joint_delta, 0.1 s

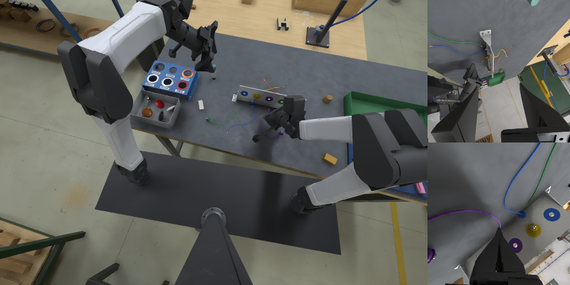R joints 17 9 145 -18 95 62, 418 -165 37, 69 13 -71, 49 64 59, 0. L joints 14 22 74 51 46 -67, 500 93 238, 20 -77 -60, 96 4 27, 75. Camera 9 9 680, 36 6 -93, 16 -99 0

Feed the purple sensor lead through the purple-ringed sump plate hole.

R500500500500500500501
